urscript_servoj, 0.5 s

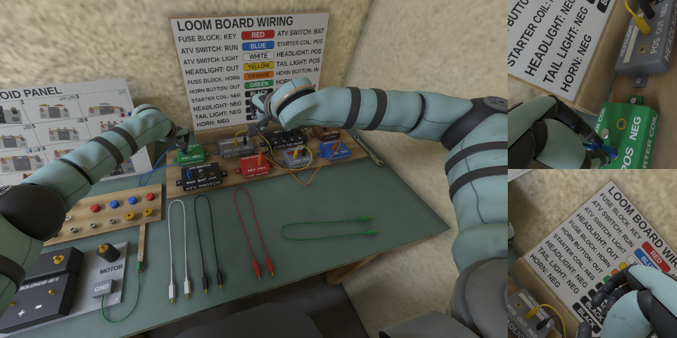R joints 77 66 -65 118 60 -80 98, 561 -163 223, 35 3 -94, 93 9 35, 12, tips 14 22 91, 14 57 92, 5 37 62. L joints 77 22 -61 48 75 -59 27, 681 54 65, 6 9 -99, -87 50 0, 0, tips 12 -30 104, 14 -47 105, 6 -38 53. Torso joints 279. Base. Head -16 43. Camera 120 -24 545, 64 -20 -74, -27 -96 2
servoj([1.3521, 1.1452, -1.1324, 2.0564, 1.0441, -1.3969, 1.7062]) # right
rq_move(216) # right
set_thumb([0.014, 0.022, 0.091]) # right
set_index([0.014, 0.057, 0.092]) # right
set_middle([0.005, 0.037, 0.062]) # right
servoj([1.3449, 0.3902, -1.0697, 0.8395, 1.3100, -1.0234, 0.4704]) # left
rq_move(255) # left
set_thumb([0.012, -0.030, 0.104]) # left
set_index([0.014, -0.047, 0.105]) # left
set_middle([0.006, -0.038, 0.053]) # left
set_torso([0.279])
set_base([0.000, 0.000, 0.0000])
set_head([-0.2788, 0.7510])

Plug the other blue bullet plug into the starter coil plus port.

servoj([1.3669, 1.1753, -1.1507, 2.0602, 1.0674, -1.2896, 1.5820]) # right
rq_move(219) # right
set_thumb([0.015, 0.023, 0.090]) # right
set_index([0.015, 0.055, 0.091]) # right
servoj([1.3460, 0.3965, -1.0697, 0.8503, 1.3079, -1.0286, 0.4778]) # left
set_thumb([0.016, -0.057, 0.091]) # left
set_index([0.019, -0.022, 0.091]) # left
set_middle([0.006, -0.038, 0.054]) # left
set_base([0.000, 0.000, 0.0002])
set_head([-0.2815, 0.7510])
